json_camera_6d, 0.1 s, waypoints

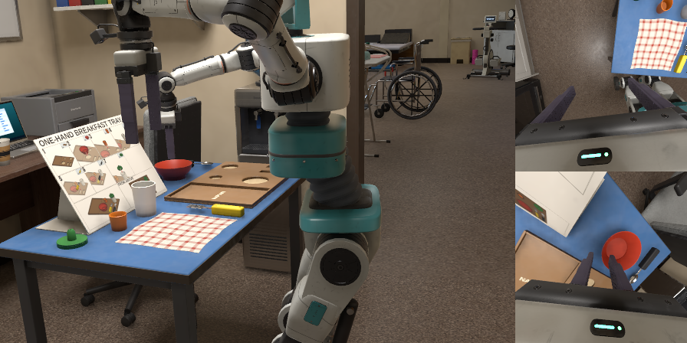R -304 -67 2024, 1 88 48, -15 -47 87, 37. L -235 -85 1193, 4 96 26, 17 -27 95, 128. Base. Camera 1331, -4 -96 -26
{"right": {"position": [-0.304, -0.067, 2.024], "rotation": [-0.989, 0.079, -0.122, -0.145, -0.473, 0.869], "gripper": 0.037}, "left": {"position": [-0.235, -0.085, 1.193], "rotation": [-0.985, -0.002, 0.172, 0.166, -0.267, 0.949], "gripper": 0.128}, "base": [0.000, 0.000, 0.000]}

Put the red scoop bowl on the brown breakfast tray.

{"right": {"position": [-0.303, -0.043, 2.041], "rotation": [-0.989, 0.078, -0.122, -0.145, -0.473, 0.869], "gripper": 0.037}, "left": {"position": [-0.235, -0.084, 1.193], "rotation": [-0.985, -0.002, 0.172, 0.166, -0.266, 0.949], "gripper": 0.128}, "base": [0.000, 0.000, 0.000]}
